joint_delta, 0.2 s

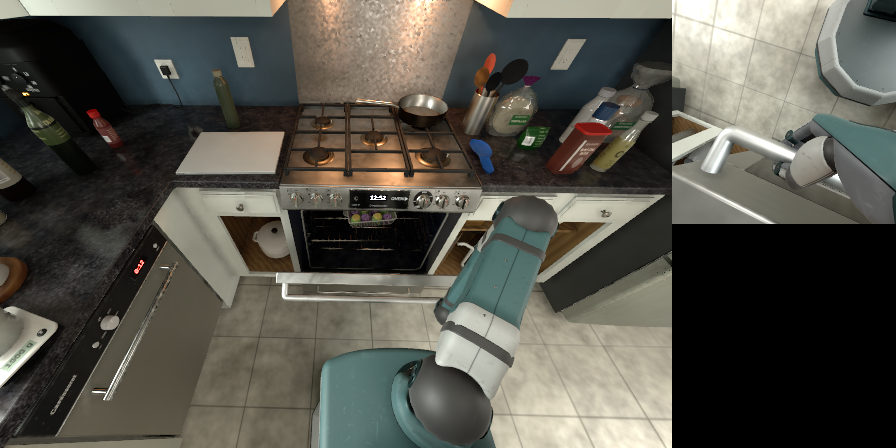R joints 35 66 130 -51 170, 406 -251 656, 83 -45 -32, -33 6 -94, 0, tips 17 44 121, 28 58 127, 6 58 120. Torso joints 591. Base. Head 0 50. Camera 19 172 1539, 64 0 -77, 0 -100 0

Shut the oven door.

R468441493538490501t503523488i490476490m500500500 B500500500
